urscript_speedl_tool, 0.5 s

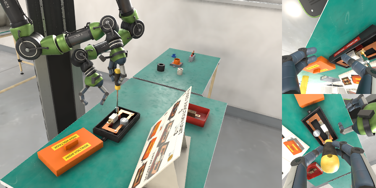R -82 454 932, -2 100 3, -61 -4 79, 22, tips 0 -21 144, 12 16 146, -12 20 146. L -200 605 950, 3 91 -41, 100 0 7, 59, tips 0 39 137, 12 -38 138, -12 -37 138. Base. Camera 685, 3 49 87, 100 -6 0

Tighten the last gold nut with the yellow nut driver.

speedl(in_tool([0.001, -0.003, 0.019, -0.01, 0.01, -0.49]), a=5) # right
rq_move(242) # right
set_thumb([0.000, 0.000, 0.000]) # right
set_index([0.000, 0.000, 0.000]) # right
set_middle([0.000, 0.000, 0.000]) # right
speedl(in_tool([0.000, 0.000, 0.000, 0.00, 0.00, 0.00]), a=5) # left
rq_move(135) # left
set_thumb([0.000, 0.000, 0.000]) # left
set_index([0.000, 0.000, 0.000]) # left
set_middle([0.000, 0.000, 0.000]) # left
set_base([0.000, 0.000, 0.000])
